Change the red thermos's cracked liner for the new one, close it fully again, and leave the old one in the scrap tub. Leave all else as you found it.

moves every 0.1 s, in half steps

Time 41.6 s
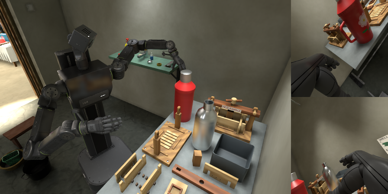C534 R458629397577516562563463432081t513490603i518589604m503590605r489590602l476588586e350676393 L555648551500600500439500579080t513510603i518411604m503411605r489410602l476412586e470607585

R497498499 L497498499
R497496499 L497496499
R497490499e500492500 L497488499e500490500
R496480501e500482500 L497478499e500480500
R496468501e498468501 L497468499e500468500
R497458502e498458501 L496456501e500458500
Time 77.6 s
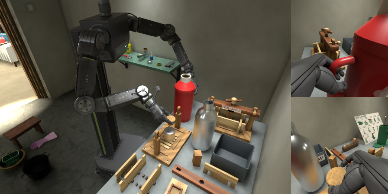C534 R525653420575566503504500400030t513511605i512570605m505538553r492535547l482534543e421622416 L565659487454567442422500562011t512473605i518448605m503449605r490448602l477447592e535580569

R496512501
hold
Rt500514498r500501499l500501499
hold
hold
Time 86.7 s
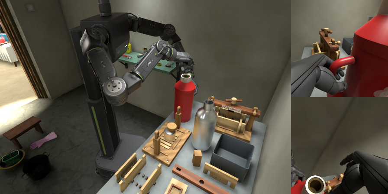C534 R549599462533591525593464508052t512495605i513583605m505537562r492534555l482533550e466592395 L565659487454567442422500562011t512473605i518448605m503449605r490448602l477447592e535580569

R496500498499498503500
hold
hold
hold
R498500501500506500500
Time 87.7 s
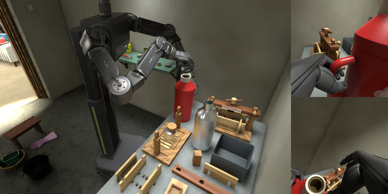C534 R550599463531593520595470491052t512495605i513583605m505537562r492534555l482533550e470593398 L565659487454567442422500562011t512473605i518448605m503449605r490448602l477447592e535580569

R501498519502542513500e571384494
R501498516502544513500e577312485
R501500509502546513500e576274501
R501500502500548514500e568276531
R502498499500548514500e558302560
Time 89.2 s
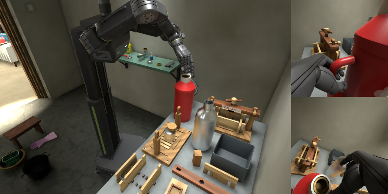C534 R552600468511599501550495414052t512495605i513583605m505537562r492534555l482533550e497522431 L565659487454567442422500562011t512473605i518448605m503449605r490448602l477447592e535580570

R501500509502544513500e512480577
R501500509502546513500e510484578
R502500511502544513500e509490576
R501506509501540512500e511498568
R500516507500532510500e513508554
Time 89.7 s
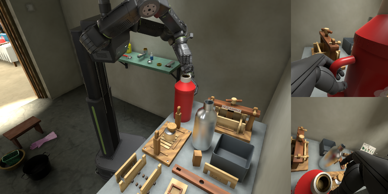C534 R552601470502600500522499402052t512495605i513583605m505537562r492534555l482533550e499518446 L565659487454567442422500562011t512473605i518448605m503449605r490448602l477447592e535580570

R499524503500522507500
R498528501 Lr500500501
R497522499
R496512498
hold
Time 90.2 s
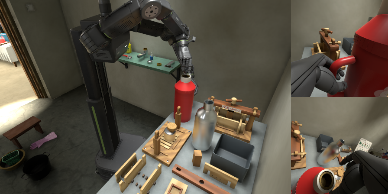C534 R552605471500600500515500401052t512495605i513583605m505537562r492534555l482533550e501521451 L565659487454567442422500562011t512473605i518448605m503449605r490448603l477447592e535580570

hold
hold
Lr500500499
hold
hold
R496498498
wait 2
R496500498
Rt500499500i501502500m499501510r500500503l500499501
Rt500497499i503504499m498511528r499501522l501497511
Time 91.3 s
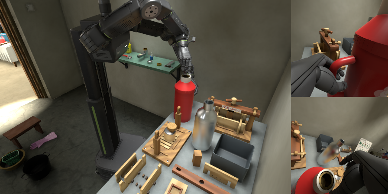C534 R552605470500600500515500401053t512495605i513585605m505536568r492534557l482532551e501521451 L565659487454567442422500562011t512473605i518448605m503449605r489448602l477447592e535580570

Rt500495499i504505499m498537540r497522543l499508532
Ri504504499m499549532r497547543l495535539
Rt500497499m500538516r499549526l493553525
Rm500521502r500537506
Rm500510500r501517499l499525496
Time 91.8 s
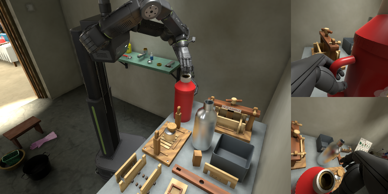C534 R552606470500600500515500401081t512490603i518589604m503585605r490584603l476580589e501521451 L565659487454567442422500562011t512473605i518448605m503449605r489448602l477447592e535580570

Rr500509499l500511496
hold
hold
R498504497t500501501i500498501m500498500r500498500l501500500
R499510498l500499500
R499518498e509520496
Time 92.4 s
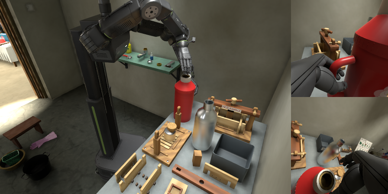C534 R552606470500600500515500401081t512490603i518588605m503588606r490588603l477587586e501522451 L565659487454567442422500562011t512473605i518448605m503449605r489448602l477447592e535580570

R500526500e514528495
R502536499l500501500e517538493
R502544499e518542495
R503552498e519548496
R503560498e522556497
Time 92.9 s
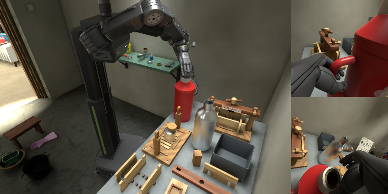C534 R553614470499600500515500401081t512491604i518588605m503588606r490588603l476587586e504528450 L565659487454567442422500562011t512473605i518448605m503449605r489448602l477447592e535580570

R502566499e522560497
R502568499e520562498
R500560500e516556499
R499550498e513550498
R497540499e509538499
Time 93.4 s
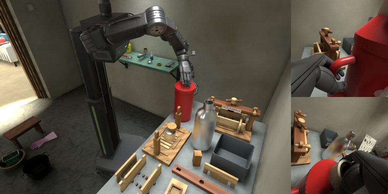C534 R554626470499600500515500401081t512491604i518588605m503588606r490588603l476587586e508539449 L565659487454567442422500562011t512473605i518448605m503449605r489448602l477447592e535580570

R497534499e508536497
R496528498m500499500
Rt501503501m500497500
Rt501506502m500497501r500501500l500499501
Rt500511503i499494502m500496501r500499500l500497502
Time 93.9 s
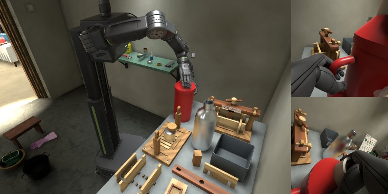C534 R554629470500600499515499401081t512486602i518591604m503592604r490589602l476586587e509543449 L565659487454567442422500562011t512473605i518448605m503449605r489448602l477447592e535580569

Rr500499500
Lr500500501
R494520499502498499500
R494526499503492501500
R494528499503482501500i500494502e503520486
R494528499503472501500e501520477 Lr500500499
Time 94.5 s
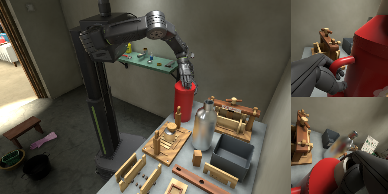C534 R554630470500600499520499402081t514486602i517592603m502592604r489589602l476583588e509543448 L565659487454567442422500562011t512473605i518448605m503449605r489448603l477447592e535580569

R496526501503462501500t499509503i500495502e500522468
R496526501501454502500t498508503m502496502e497518463
R496524501503450501500t498508503i500496502r501499500
R496524501503448501500t498510503i500494502
R494522499502446499500t497513504i500493503m502493502
